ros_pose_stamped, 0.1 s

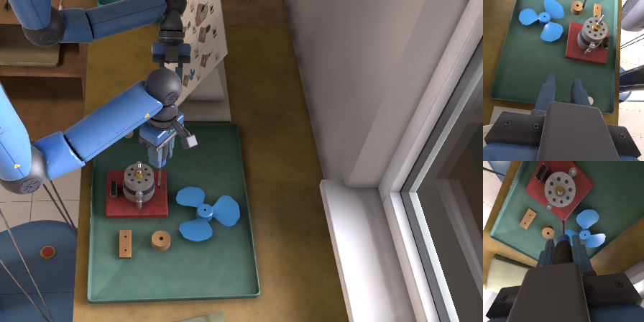R 418 -51 229, 1 0 -100, 65 76 1, 28. L 451 196 188, 0 -67 -74, -100 0 0, 28. Base. Camera 353 -1001 1399, 16 62 -77, 99 -10 13
right_pose: {position: {x: 0.4178, y: -0.0511, z: 0.2288}, orientation: {x: 0.348, y: 0.937, z: 0.002, w: 0.005}}
right_gripper: {position: 0.0284}
left_pose: {position: {x: 0.4507, y: 0.1962, z: 0.1881}, orientation: {x: 0.659, y: -0.662, z: 0.252, w: 0.254}}
left_gripper: {position: 0.0277}
base: {forward: 0.0000, left: 0.0000, turn_left: 0.000}

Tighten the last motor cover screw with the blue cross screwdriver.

right_pose: {position: {x: 0.3981, y: -0.0579, z: 0.2297}, orientation: {x: 0.137, y: 0.991, z: 0.005, w: 0.010}}
right_gripper: {position: 0.0000}
left_pose: {position: {x: 0.4505, y: 0.1962, z: 0.1882}, orientation: {x: 0.659, y: -0.662, z: 0.252, w: 0.254}}
base: {forward: -0.0001, left: 0.0002, turn_left: 0.000}
